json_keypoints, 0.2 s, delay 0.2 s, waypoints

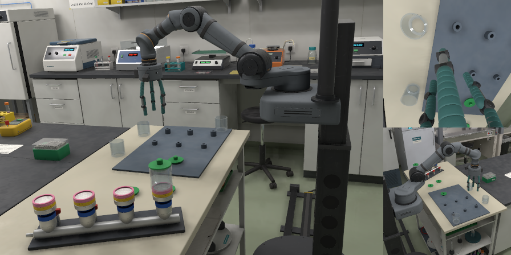R 633 24 144, -1 0 -100, -56 -83 0, 71. Base. Camera -40 1438 564, 32 -90 -31, -95 -32 -6
{"arm": {"points": [634.4, 23.7, 263.6, 659.0, 61.3, 143.4, 607.8, -13.8, 143.8]}, "base": [0.0, 0.0, 0.000]}

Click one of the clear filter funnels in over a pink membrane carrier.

{"arm": {"points": [705.2, -25.2, 236.3, 731.5, 12.5, 116.5, 680.2, -62.5, 116.1]}, "base": [0.0, -0.6, 0.000]}
